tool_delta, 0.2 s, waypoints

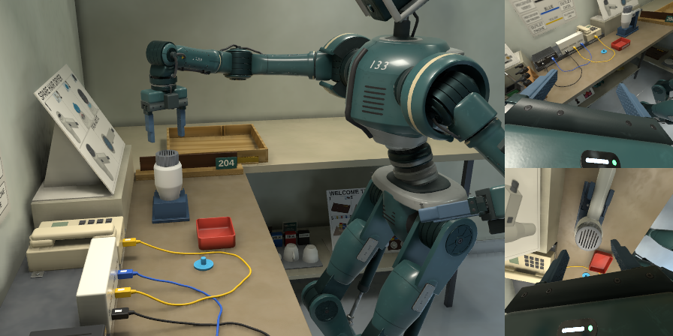R -226 390 1321, -1 100 0, 78 1 63, 78. L 296 371 783, -87 36 34, 47 39 79, 110. Base. Camera 623, 0 34 94, 100 0 0

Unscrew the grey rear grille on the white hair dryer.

R501500523500500500500 L500500500 B500500500
